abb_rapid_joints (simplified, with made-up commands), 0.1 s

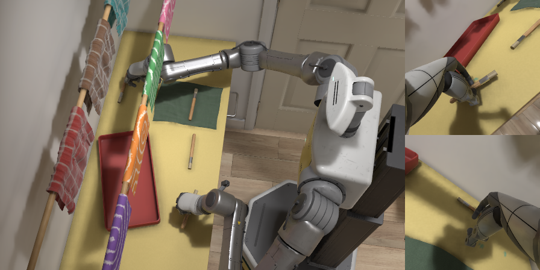R joints 47 34 -39 75 36 -63 31, 805 -251 798, -1 0 -100, 99 12 -1, 15, tips 16 28 122, 18 71 124, 6 47 80, -11 44 71. L joints 26 56 -65 140 8 -84 80, 462 192 788, 0 0 -100, -100 6 0, 1, tips 18 -40 122, 19 -65 123, 7 -48 70, -11 -46 61. Torso joints 675. Base. Camera 265 745 2441, 13 -46 -88, -96 -27 0
T_ROB_R: MoveAbsJ [47.1,33.8,-39.0,74.7,36.0,-63.0,31.1], v10, fine, tool0;
T_ROB_R: g_MoveTo 15.1;
T_ROB_R: Set_thumb [15.9,27.7,122.0];
T_ROB_R: Set_index [17.8,71.0,123.6];
T_ROB_R: Set_middle [6.2,46.9,79.8];
T_ROB_R: Set_ring [-10.9,43.8,71.2];
T_ROB_L: MoveAbsJ [26.2,56.5,-65.2,140.1,8.2,-84.2,79.7], v10, fine, tool0;
T_ROB_L: g_MoveTo 0.6;
T_ROB_L: Set_thumb [17.9,-39.6,122.3];
T_ROB_L: Set_index [18.6,-65.1,123.5];
T_ROB_L: Set_middle [6.8,-47.7,69.8];
T_ROB_L: Set_ring [-10.9,-46.2,61.5];
Set_torso [675.3];
Set_base [0.0,0.0,0.0];

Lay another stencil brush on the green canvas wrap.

T_ROB_R: MoveAbsJ [50.8,31.1,-39.9,65.7,36.8,-59.5,28.5], v400, fine, tool0;
T_ROB_R: g_MoveTo 12.1;
T_ROB_R: Set_thumb [15.9,29.7,122.0];
T_ROB_R: Set_index [17.8,72.0,123.6];
T_ROB_R: Set_middle [6.2,46.9,78.7];
T_ROB_R: Set_ring [-10.9,42.8,71.2];
T_ROB_L: MoveAbsJ [26.2,56.5,-65.2,140.1,8.3,-84.2,79.7], v10, fine, tool0;
T_ROB_L: g_MoveTo 0.0;
T_ROB_L: Set_thumb [17.7,-44.0,120.7];
T_ROB_L: Set_index [19.5,-61.0,122.1];
T_ROB_L: Set_middle [6.8,-47.8,69.8];
T_ROB_L: Set_ring [-10.9,-46.3,61.5];
